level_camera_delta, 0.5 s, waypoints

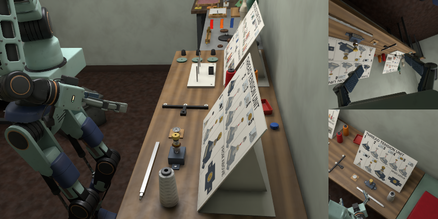R -199 457 817, 63 53 56, -71 10 70, 133. Base. Camera 654, -4 52 86, 100 8 0

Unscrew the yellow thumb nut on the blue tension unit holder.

R549515498497524550428 B500500500
